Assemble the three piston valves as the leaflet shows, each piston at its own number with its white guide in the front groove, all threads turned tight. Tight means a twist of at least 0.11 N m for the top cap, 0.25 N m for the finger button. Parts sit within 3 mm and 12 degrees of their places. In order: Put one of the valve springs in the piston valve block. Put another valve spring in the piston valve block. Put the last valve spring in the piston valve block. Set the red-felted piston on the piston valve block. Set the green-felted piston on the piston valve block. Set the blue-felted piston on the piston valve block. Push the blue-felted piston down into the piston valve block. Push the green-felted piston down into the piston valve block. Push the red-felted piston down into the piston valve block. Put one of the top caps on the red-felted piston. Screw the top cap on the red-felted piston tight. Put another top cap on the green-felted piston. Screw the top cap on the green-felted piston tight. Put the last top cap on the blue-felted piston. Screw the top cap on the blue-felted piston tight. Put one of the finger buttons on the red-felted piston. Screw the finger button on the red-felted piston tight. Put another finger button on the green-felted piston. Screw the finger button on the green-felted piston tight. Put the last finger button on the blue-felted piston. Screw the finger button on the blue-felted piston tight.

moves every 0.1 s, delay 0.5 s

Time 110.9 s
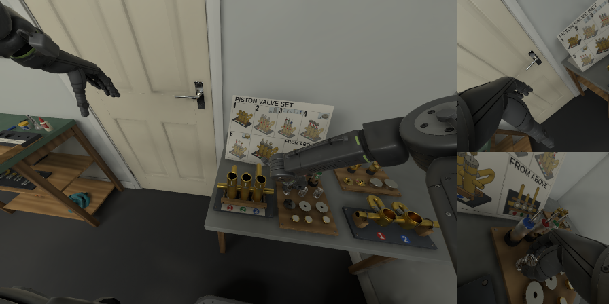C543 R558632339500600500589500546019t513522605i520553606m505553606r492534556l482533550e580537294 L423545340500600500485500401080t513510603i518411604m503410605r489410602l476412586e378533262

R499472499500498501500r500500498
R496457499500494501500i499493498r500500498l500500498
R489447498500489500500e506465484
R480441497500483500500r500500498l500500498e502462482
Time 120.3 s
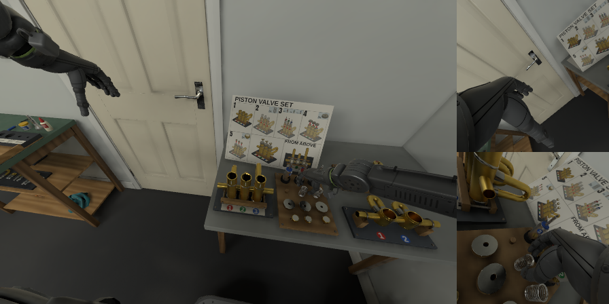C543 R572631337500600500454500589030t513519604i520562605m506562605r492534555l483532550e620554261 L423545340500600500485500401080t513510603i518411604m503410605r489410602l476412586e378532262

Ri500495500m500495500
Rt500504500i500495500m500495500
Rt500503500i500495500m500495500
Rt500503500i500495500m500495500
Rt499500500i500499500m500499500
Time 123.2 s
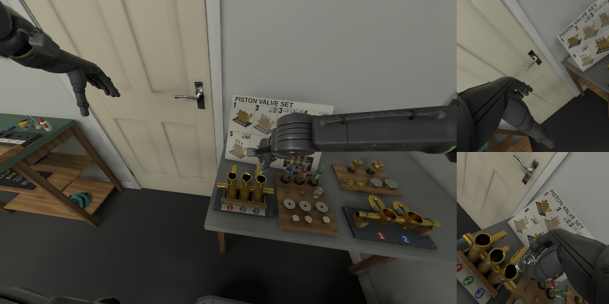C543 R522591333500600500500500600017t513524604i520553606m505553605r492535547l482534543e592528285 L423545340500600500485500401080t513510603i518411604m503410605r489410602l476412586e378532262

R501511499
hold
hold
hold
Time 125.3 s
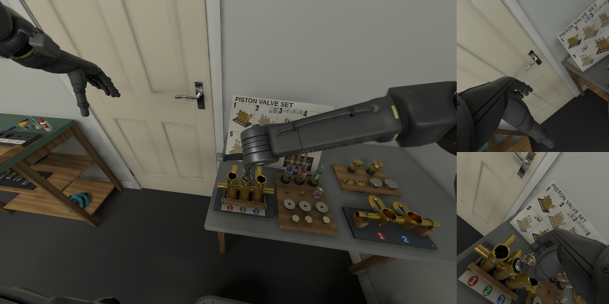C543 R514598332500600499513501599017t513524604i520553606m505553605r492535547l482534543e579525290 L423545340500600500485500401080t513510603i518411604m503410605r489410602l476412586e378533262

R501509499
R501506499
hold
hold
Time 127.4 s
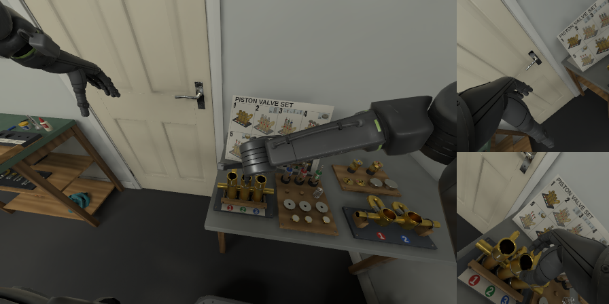C543 R514605333500600499513501599040t512513604i520566606m505566606r492534552l482533548e579530292 L423545340500600500485500401080t513510603i518411604m503410605r489410602l476412586e378533262

R503487499501501500500
R512487499500503500500
R524490500500505500500
R541495501500508500500
R554498501500510500500e537500480
R564501501500512500500e541502476
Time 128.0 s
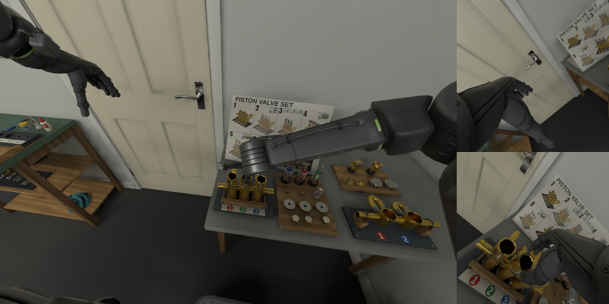C543 R514604332500600500513500599040t513513604i520566606m505566606r492534555l482533550e579528291 L423545340500600500485500401080t513510603i518411604m503410605r489410602l476412586e378533262

R567503501500512500500e541504473
R568506502500513500500e540507473
R568509502500513500500e538510472
R568511502500513499500e536512472
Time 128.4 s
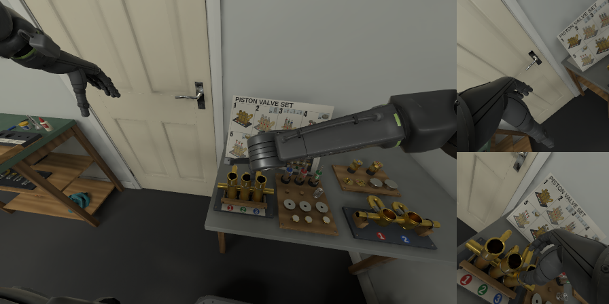C543 R523601333500600500519500598040t513513604i520566606m505566606r491534556l482533550e587527287 L424545340500600500485500401080t513510603i518411604m503410605r489410602l476412586e378533262

R568513501500513499500e533515472
R567515501500513499500e529515473
R565518501500513499500e528520474
R560523502500513499500e524527479
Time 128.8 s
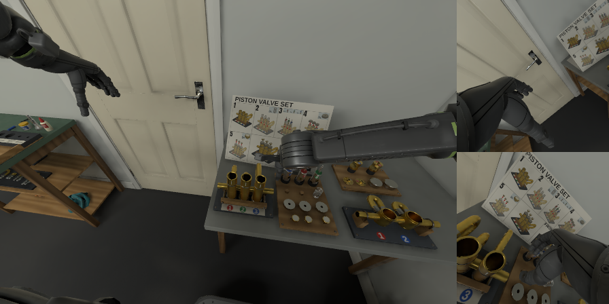C543 R545602334499600500533501594040t513513604i520566606m505566606r491534556l482533550e601528278 L423545340500600500485500401080t513510603i518411604m503410605r489410602l476412586e378533262

R553528501500513500500
R538533500501511500500
R523533500501508500500e506525499
R510528499501505499500e501522505
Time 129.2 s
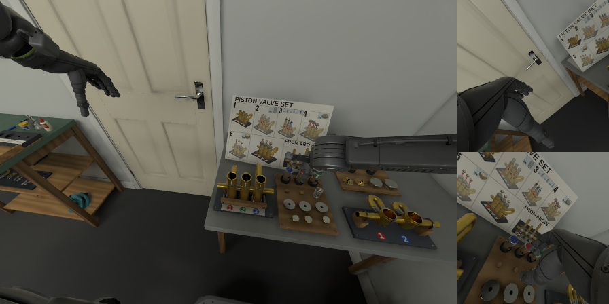C543 R567607335500600499547501588040t513513604i520566606m505566606r491534556l482533550e612534268 L423545340500600500485500401080t513510603i518411604m503410605r489410602l476412586e378533262

R504521499
R500512499
R499505499500500500500
hold
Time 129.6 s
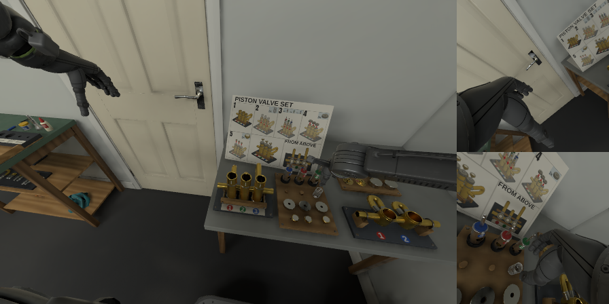C543 R584617336499600500559501581040t513513604i520566606m505566606r491534556l482533550e617543264 L423545340500600500485500401080t513510603i518411604m503410605r489410602l476412586e378532262

hold
hold
hold
hold
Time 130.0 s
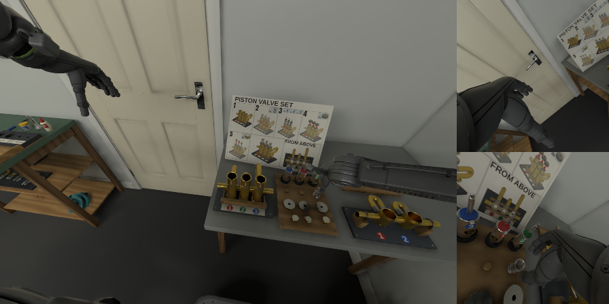C543 R586624336500600500561500579040t513513604i520566606m505566606r491534556l482533550e617547265 L423545340500600500485500401080t513510603i518411604m503410605r489410602l476412586e378533262

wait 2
R500505499t500501500i500498500m500498500
R500510499t500505499i500497499m500497499r500500499
R500515499t500502500i500497500m500497500r501500500
R500516499t500502500m500499500
R500515498t500505500i500497500m500497500r500500499l500500499
R500513498t500500501i500499500m500499500r499500500l500499500
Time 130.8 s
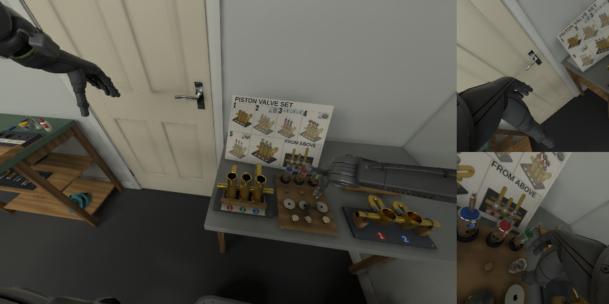C543 R585624336500600500561500579040t513513604i520565606m505566606r491534556l482533550e617547266 L423545340500600500485500401080t513510603i518411604m503410605r489410602l476412586e378533262

R500508499t500504499i500497499m500497499l500500499e500510501
R500505499t500499500i501500500m500499500r500500501l500500501e502510498
hold
R501501499i500501500m500501500
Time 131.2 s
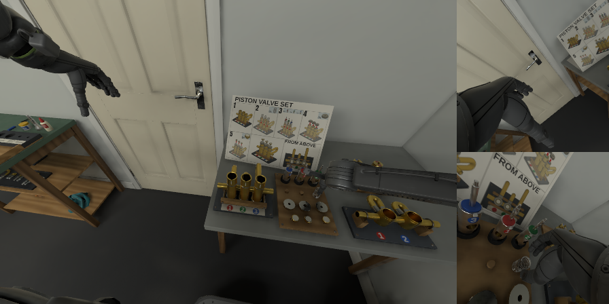C543 R585629336500600500561500579033t513516604i520562605m505563605r492534555l482533550e616550267 L423545340500600500485500401080t513510603i518411604m503410605r489410602l476412586e378533262

Rm500501500
hold
hold
Rt500505500i500496500m500496500
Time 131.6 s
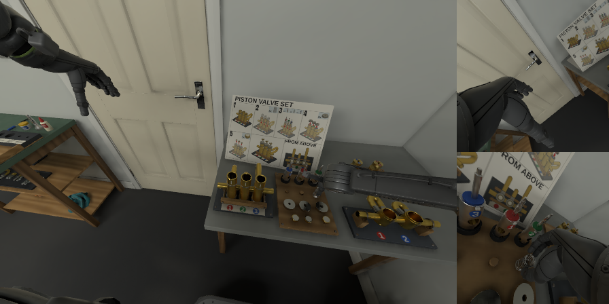C543 R585631336500600500561500579030t513518604i520561605m505561605r492533556l482533550e616552267 L423544340500600500485500401080t513510603i518411604m503410605r489410602l476412586e378532262

hold
Rm500495500
Rt500504500i500496500m500495500
Rt500503500i500496500m500495500
Rt500504500i500496500m500495500
Rt500499500i500501500m500499500
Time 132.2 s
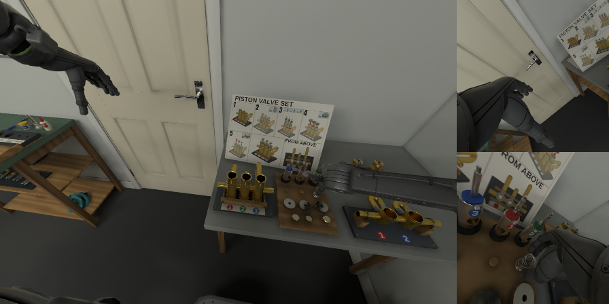C543 R585631336500600500561500579028t513519604i520559605m505560605r492533556l482533551e617552267 L423544340500600500485500401080t513510603i518411604m503410605r489410602l476412586e378532262

Rt500505499i500499500m500499499r500500499l500500499
Rt501510497i499497499m500497498r500500498l501500498
Rt501513497i499495499m500495498r500500497
R500494499t501511497l501500498
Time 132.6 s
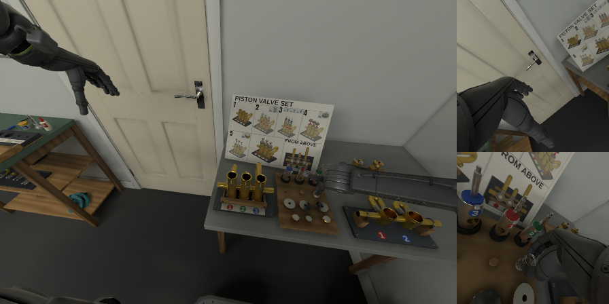C543 R585631336500600500561500579019t513523604i520555605m505554605r492533556l482533551e617552267 L423544340500600500485500401080t513510603i518411604m503410605r489410602l476412586e378532262

R500486499i499493498m500494498r500500497l501500498
R497472499500499500500
R491459498500497500500r500500498l500500498
R480450497500494500500r500500498l500500498e500477496
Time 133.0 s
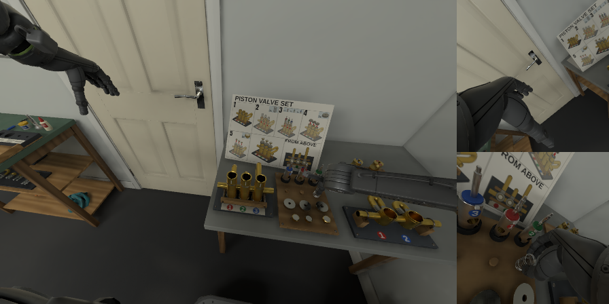C543 R585631336500600500561500579018t513524604i520555605m505554605r492533555l482533549e617552267 L423544340500600500485500401080t513510603i518411604m503410605r489410602l476412586e378532262

R469447496500491500500
R458449496500489500500r500500498l500500498
R450454495500487500500e485470513
R445459495500487500500e479466518
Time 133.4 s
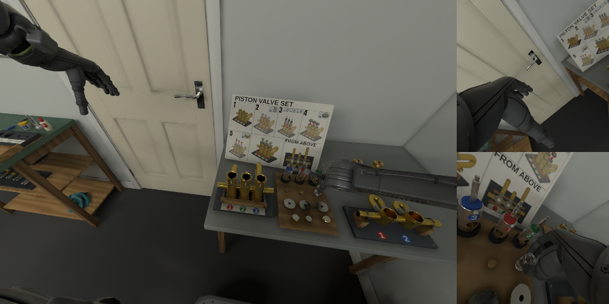C543 R585625336500600500561500579017t513525604i520555605m506553605r492533552l483533547e617549265 L423544340500600500485500401080t513510603i518411604m503410605r489410602l476412586e378532262

R442463494500487500500r500501499l500501499e473461521
R439468494500487500500e469462522
R437471494500487501500e462461522
R437476493499487501500e459464522
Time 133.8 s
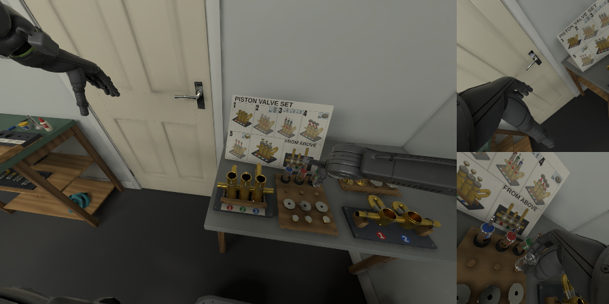C543 R574609335500600500552500585017t513524604i519555605m506553605r492533550l482533545e615541266 L423545340500600500485500401080t513510603i518411604m503410605r489410602l476412586e378532262

R438480494499487501500t500511497i500494499r500501499l500501499e459471521
R444486494500487500500
R451493495500487500500
R464501495500488501500
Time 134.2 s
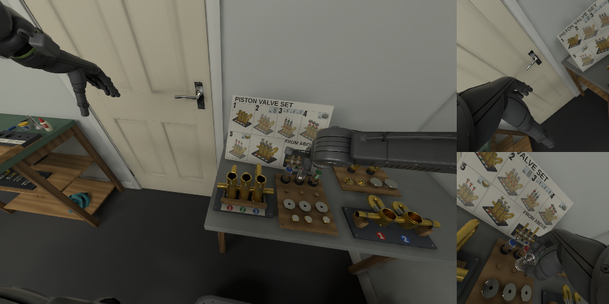C543 R555597333501600501539499592017t513524604i519555605m506553605r492534548l482534544e605529273 L423545340500600500485500401080t513510603i518411604m503410605r489410602l476412586e378533262

R478510497500491501500m499495498r499501499
R490516498500494501500
R497517498
R500514498
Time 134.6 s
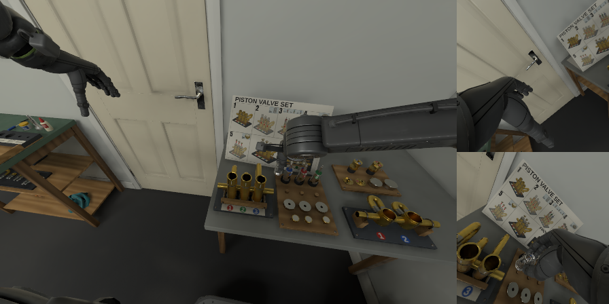C543 R534591331501600500525500597017t512525604i520555605m506553605r492535548l482535543e593521280 L423545340500600500485500401080t513510603i518411604m503410605r489410602l476412586e378533262

hold
hold
hold
R501500499
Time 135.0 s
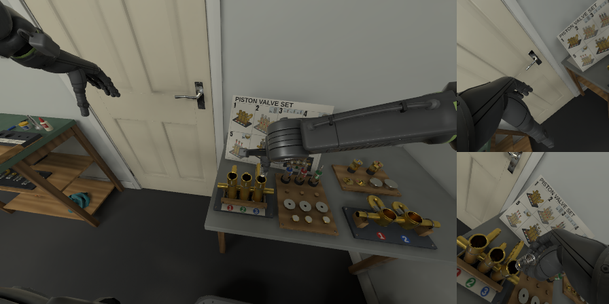C543 R526594331500600500515500599017t512525604i520555605m505553605r491536547l482535543e590523283 L423545340500600500485500401080t513510603i518411604m503410605r489410602l476412586e378532262

hold
hold
hold
R500500499t502511497i499494498
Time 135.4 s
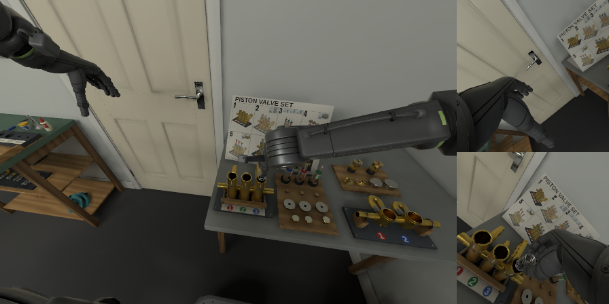C543 R526597331500600500514500599017t512525604i520555605m505553605r491536547l482535543e590524284 L423545340500600500485500401080t513510603i518411604m503410605r489410602l476412586e378533262

R500502499
R500505499e497500502
R501508499
R501511499
R501514498
R501514498
R500513498
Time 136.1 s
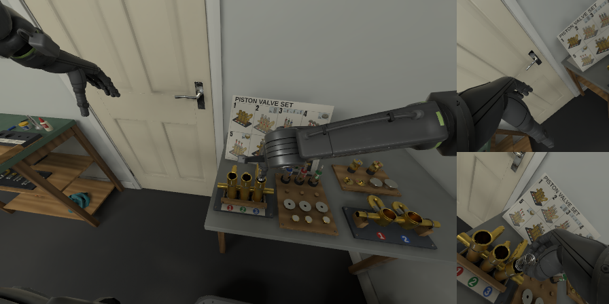C543 R526598331500600500514500599017t513525604i520555605m505553605r491536547l482535543e590525284 L423545340500600500485500401080t513510603i518411604m503410605r489410602l476412586e378533262

R500509499
R500506499
R501503499
hold
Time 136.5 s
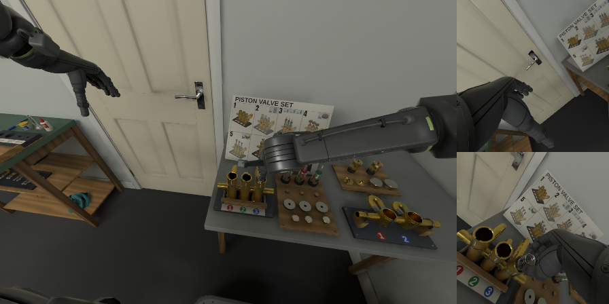C543 R526602331500600500514500599017t513525604i520555605m505553605r491536547l482535543e589526286 L423545340500600500485500401080t513510603i518411604m503410605r489410602l476412586e378533262

hold
hold
hold
Rt501508498i499495499m500497499
